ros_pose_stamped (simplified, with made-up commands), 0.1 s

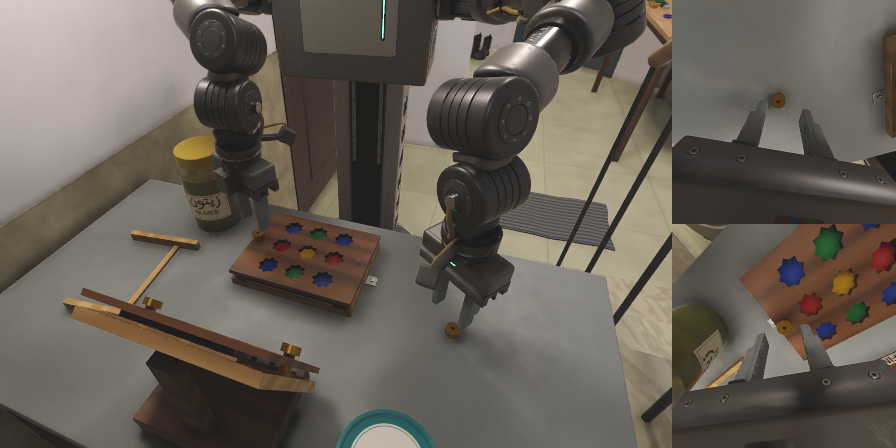R 552 -58 90, -1 0 -100, 44 90 -1, 42. L 637 292 61, 0 0 -100, -65 -76 0, 41. Base. Camera 1011 251 517, -72 -25 -65, -29 96 -4
right_pose: {position: {x: 0.5519, y: -0.0582, z: 0.0897}, orientation: {x: -0.224, y: -0.975, z: 0.002, w: 0.002}}
right_gripper: {position: 0.0419}
left_pose: {position: {x: 0.6371, y: 0.2921, z: 0.0611}, orientation: {x: 0.938, y: -0.347, z: 0.000, w: 0.001}}
left_gripper: {position: 0.0410}
base: {forward: 0.0000, left: 0.0000, turn_left: 0.000}

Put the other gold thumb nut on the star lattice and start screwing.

right_pose: {position: {x: 0.5522, y: -0.0581, z: 0.0903}, orientation: {x: -0.226, y: -0.974, z: 0.002, w: 0.002}}
left_pose: {position: {x: 0.6390, y: 0.3004, z: 0.0512}, orientation: {x: 0.955, y: -0.296, z: 0.000, w: -0.002}}
